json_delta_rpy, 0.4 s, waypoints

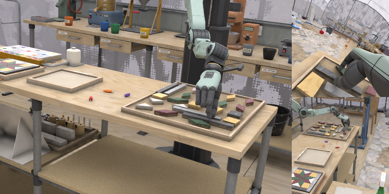R 655 576 57, 14 22 -97, 96 23 19, 16, tips 20 31 149, 20 80 150, 8 52 90, -14 48 80. Base. Camera 1836 1289 535, -71 -63 -31, -68 73 8

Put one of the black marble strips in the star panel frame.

{"arm": {"position": {"x": 0.5, "y": -0.5, "z": -9.5}, "rotation": {"roll": 1.1, "pitch": -4.6, "yaw": 0.0}, "thumb": {"thumb_x": 0.1, "thumb_y": -0.2, "thumb_z": 0.0}, "index": {"index_x": -0.2, "index_y": 1.3, "index_z": 0.1}, "middle": {"middle_x": -0.1, "middle_y": -0.1, "middle_z": 0.3}, "ring": {"ring_x": 0.0, "ring_y": 0.1, "ring_z": -0.1}}}
